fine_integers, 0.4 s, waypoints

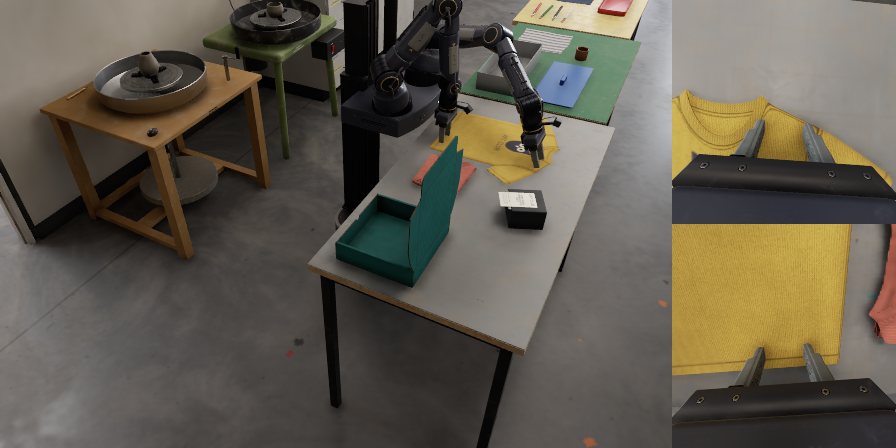R 278 -105 22, 0 0 -100, 2 -100 0, 52. L 651 -103 24, 34 0 -94, 1 -100 0, 52. Base. Camera 956 -1960 1221, -42 64 -65, 85 52 -4
27768,-10478,2200,31414,280,-32,5185,65136,-10350,2371,-30932,-124,-5460,5185,0,0,0

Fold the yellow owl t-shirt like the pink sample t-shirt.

27787,-10441,1374,31420,282,-15,5185,65122,-10275,1453,-30926,-124,-5466,5185,-1,-2,0
